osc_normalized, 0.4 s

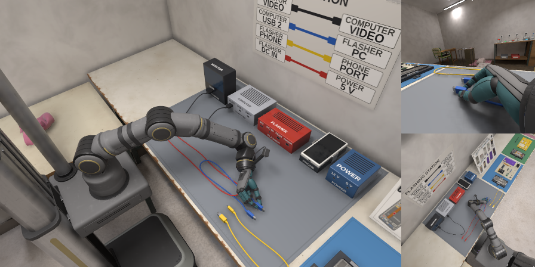R 412 -406 11, -2 -83 -56, -98 -9 17, 0, tips 15 30 105, 14 46 105, 6 37 56. Base. Camera 73 -718 796, 35 62 -70, 81 -57 -11

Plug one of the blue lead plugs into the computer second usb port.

[0.047, 0.128, 0.239, 0.069, -0.193, 0.190, 0.99, 0.003, 0.018, -0.007, 0.005, -0.015, -0.004, 0.000, 0.007, -0.013, 0.000, 0.000, 0.000]
